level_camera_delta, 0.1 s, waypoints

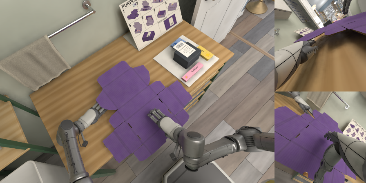R 53 805 182, -11 98 14, -62 -18 76, 104, tips 6 -38 116, 25 143 112, 6 143 112, -12 143 108. L -281 849 271, 22 92 32, -53 39 -76, 40, tips 31 -105 101, 29 -156 104, 5 -166 110, -19 -156 105. Base. Camera 1627, -8 89 44, 100 9 0

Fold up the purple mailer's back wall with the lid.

R500515500500498499500t500504502i500493507m500493506r500494506 L500501500499500500499t500500500i500502503r500500500 B500500500
